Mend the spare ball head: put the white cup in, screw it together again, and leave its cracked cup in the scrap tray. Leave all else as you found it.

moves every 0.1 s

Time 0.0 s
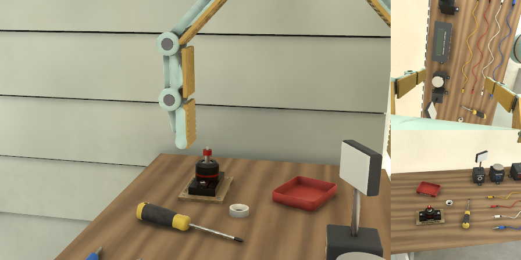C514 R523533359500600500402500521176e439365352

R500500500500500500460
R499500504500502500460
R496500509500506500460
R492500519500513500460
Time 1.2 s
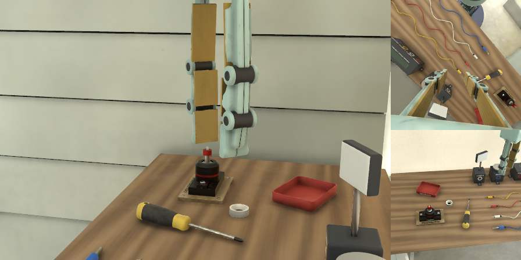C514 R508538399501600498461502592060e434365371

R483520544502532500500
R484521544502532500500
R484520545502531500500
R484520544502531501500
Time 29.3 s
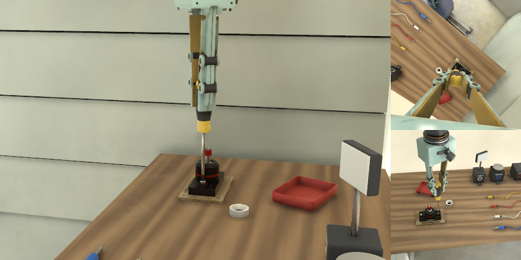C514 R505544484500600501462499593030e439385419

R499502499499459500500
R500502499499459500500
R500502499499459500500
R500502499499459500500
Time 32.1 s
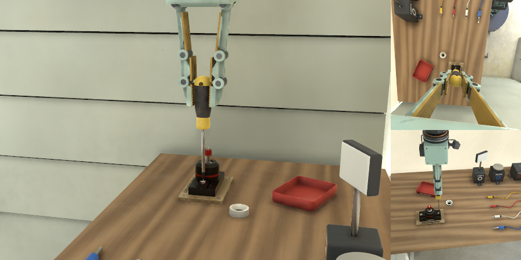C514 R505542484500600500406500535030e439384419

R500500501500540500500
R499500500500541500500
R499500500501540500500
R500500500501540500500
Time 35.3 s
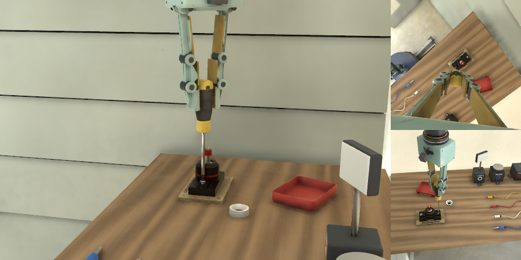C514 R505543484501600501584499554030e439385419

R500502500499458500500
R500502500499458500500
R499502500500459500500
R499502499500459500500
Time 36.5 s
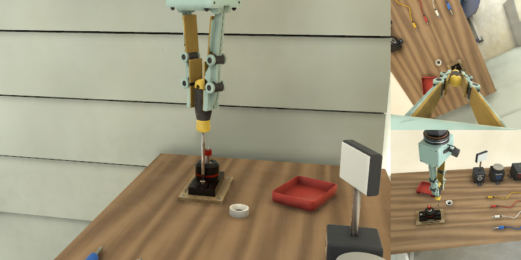C514 R505543484500600501425499567030e439385419

R500502499499458500500
R500502499499458500500
R500502499499459500500
R500502499499459500500
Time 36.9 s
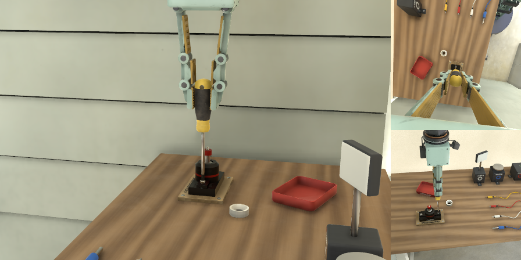C514 R505543484500600501401500511030e439385419

R500502499499459499500
R501502499499459499500
R501502499499459500500
R501502499499459500500
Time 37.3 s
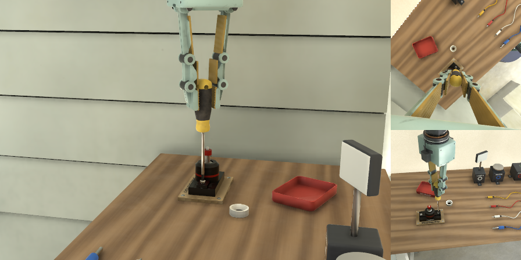C514 R505543484499600501409500459030e440385419

R500502499499459499500
R500502500499459499500
R501502500499458499500
R501501500499463500500
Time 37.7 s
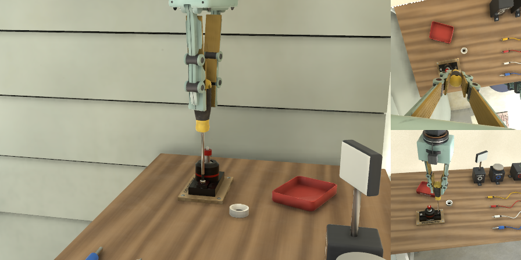C514 R505543484499600500455500411030e440385419

R501497499500479499500
R500495499500499499500
R500495499499519499500
R500498500499534500500
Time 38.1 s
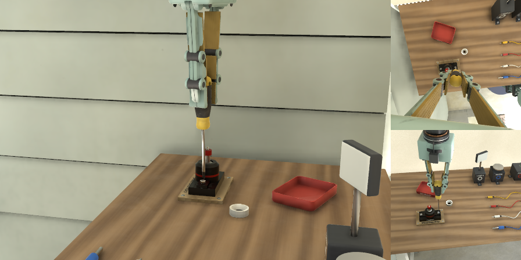C514 R505542484500600500453501412030e439384418

R500500500500540500500
R500500500500540500500
R499500500500540500500
R499500500500540501500
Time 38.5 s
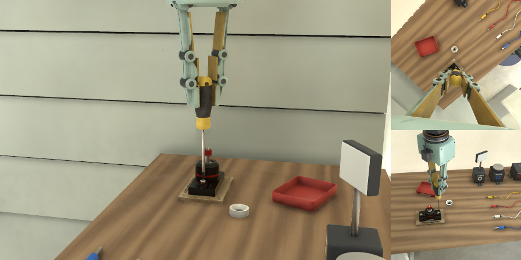C514 R505542484500600500408500461030e439384419

R500500500500540500500
R500500500500540500500
R499500501500540500500
R500499500500540500500
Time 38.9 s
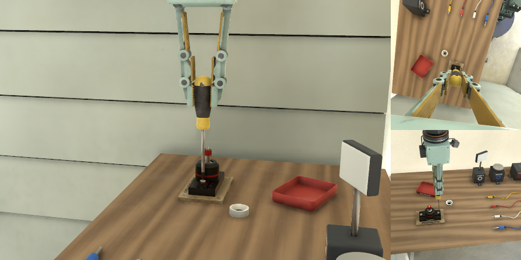C514 R505542484500600500402500521030e439384419

R500499500500540500500
R500500500500540500500
R499500501501540500500
R500500501500540500500
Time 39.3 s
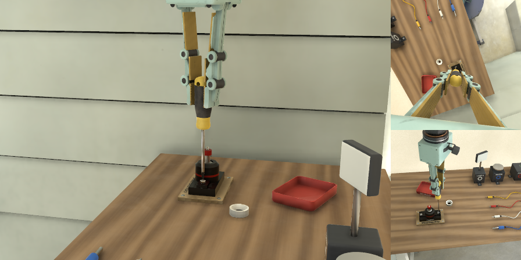C514 R505542484500600500432500573030e439384419

R500499500500540500500
R500500500500540500500
R500500500500540500500
R500500501500540500500
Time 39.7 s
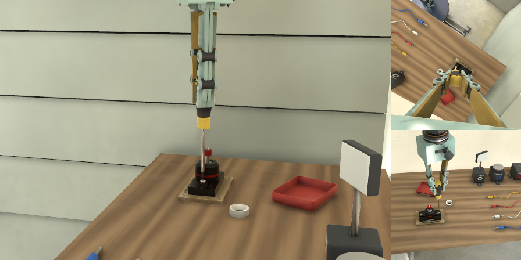C514 R505542484500600500486500599030e439384419

R500500501500540500500
R500500500500540500500
R500500500501541500500
R500500500501540500500
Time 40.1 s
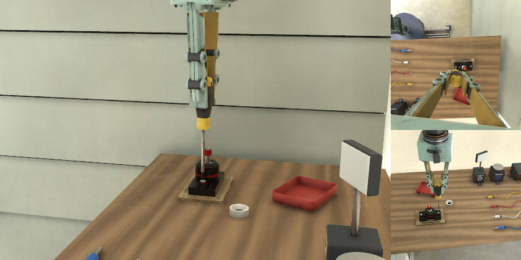C514 R505542484500600500546500589030e439384419

R500499500500540500500
R501499500500540500500
R501500500500540500500
R500500500500540500500
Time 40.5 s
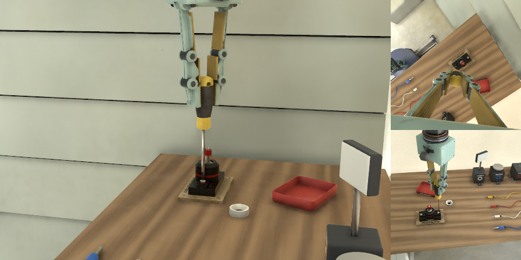C514 R505542484500600500588500547030e439384419

R500500500500540500500
R500500500500540500500
R500500500500540500500
R500499500500540500500
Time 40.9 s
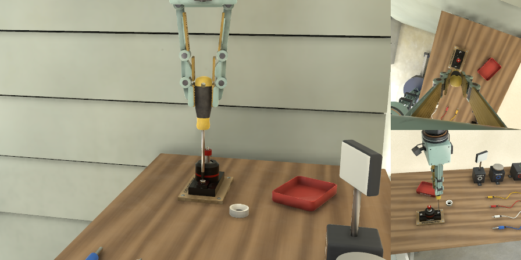C514 R505542484500600500599500488030e439385419

R500501500500533500500
R500505500500517500500
R501506500
R500503500
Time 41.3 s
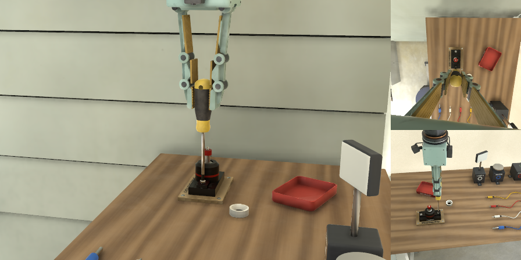C514 R505543484500600500594500466030e440385419

hold
R500502500500500500500
hold
R500502500500492500500
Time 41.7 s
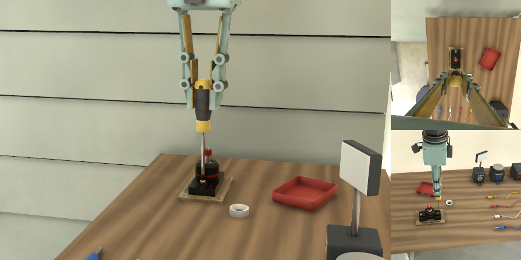C514 R505543484500600500594500467030e440385419

R500502500500476500500
R500502500500464500500
R500502500500459500500
R499502500500459500500
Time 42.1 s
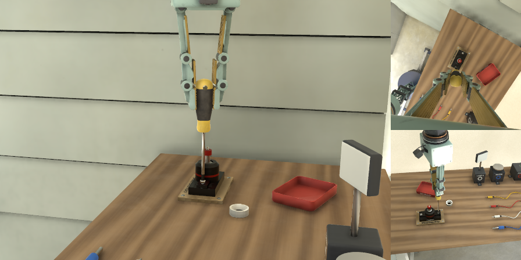C514 R505543484500600500598500518030e440385419

R499502500500459500500
R500502500499458500500
R499502500500459500500
R499502500500459500500
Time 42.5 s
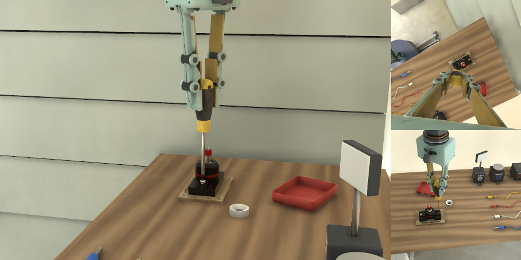C514 R505543484501600501570499571030e439385419

R500502500499458500500
R500502500499459501500
R499502499500459500500
R499502499500459500500
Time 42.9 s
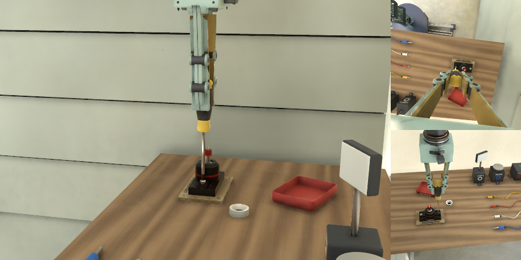C514 R505543484501600501516499599030e439385419

R499502500499459500500
R500502500498459501500
R499502499499459500500
R499502498500459500500
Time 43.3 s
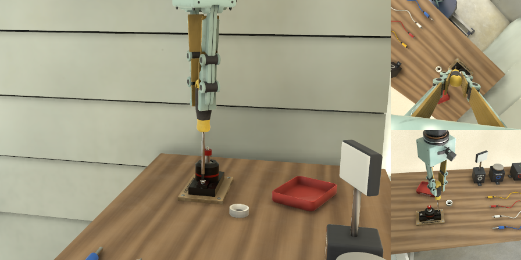C514 R505543484501600501457499590030e439385419

R500502499499459500500
R500502499498459500500
R500502499499459500500
R500502498499459500500
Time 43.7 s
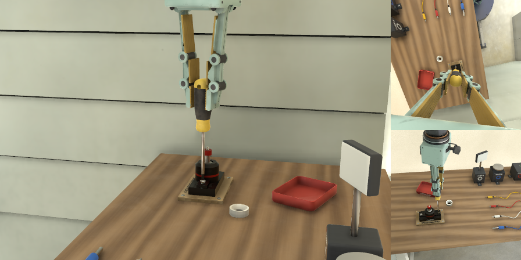C514 R505543484500600501417500555030e439384419

R501502499499459500500
R500502499498459499500
R500502499499459499500
R501502499499460500500
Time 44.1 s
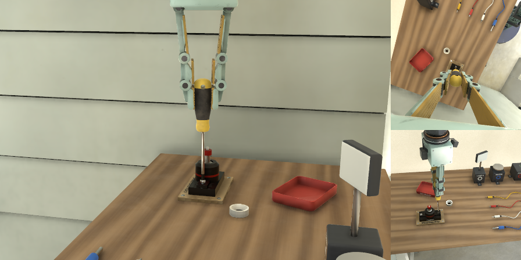C514 R505543484500600501401500490030e439385419

R501502499499459500500
R500502499499459499500
R500502499499459499500
R501502500499459499500
